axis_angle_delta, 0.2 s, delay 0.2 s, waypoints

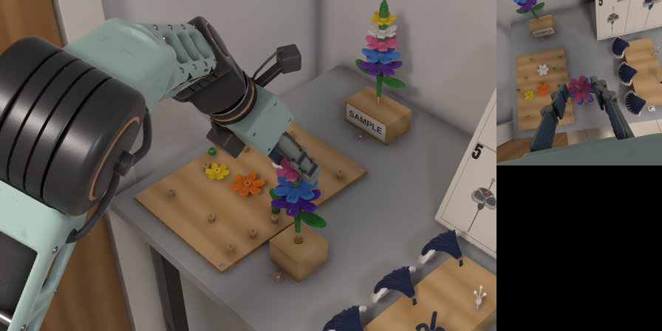R 590 -74 195, 50 -17 -85, -30 -95 1, 48. Base. Camera -152 -437 919, 65 38 -66, 46 -89 -6

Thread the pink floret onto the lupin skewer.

position: 0.0 -0.1 -0.8; rotation: 0.19 0.74 -0.64 0.5; gripper: 4.8
base: 0.0 0.0 0.0
